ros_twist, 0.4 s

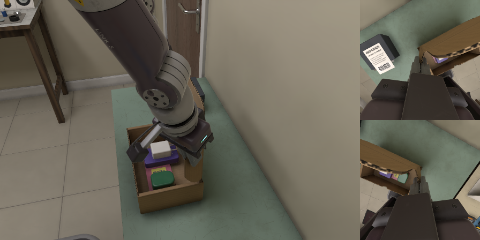R 532 -125 183, 25 17 -95, 59 -81 1, 7. L 530 132 183, 24 -17 -95, -60 -80 -1, 7. Base. Camera 425 -485 596, 17 75 -64, 97 -23 -1

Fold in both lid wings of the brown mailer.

right_twist: {linear: {x: -0.020, y: 0.025, z: -0.003}, angular: {x: 0.02, y: -0.06, z: -0.72}}
right_gripper: {position: 0.000}
left_twist: {linear: {x: -0.020, y: -0.025, z: -0.003}, angular: {x: -0.03, y: -0.06, z: 0.71}}
left_gripper: {position: 0.000}
cmd_vel: {linear: {x: 0.000, y: 0.000}, angular: {z: 0.000}}
